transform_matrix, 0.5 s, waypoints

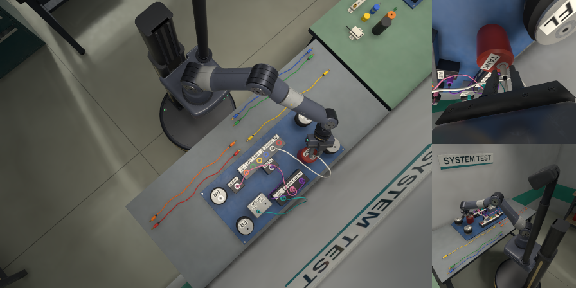R 689 171 119, 43 -38 -82, 66 75 1, 26. Base. Camera 466 -250 1370, -10 10 -99, 68 73 0
matrix: -0.612 0.662 0.432 0.689 0.545 0.749 -0.376 0.171 -0.573 0.006 -0.820 0.119; gripper: 0.026
base: 0.000 0.000 0.000

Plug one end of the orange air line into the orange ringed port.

matrix: -0.615 0.733 0.291 0.655 0.667 0.681 -0.303 0.187 -0.420 0.008 -0.908 0.270; gripper: 0.030
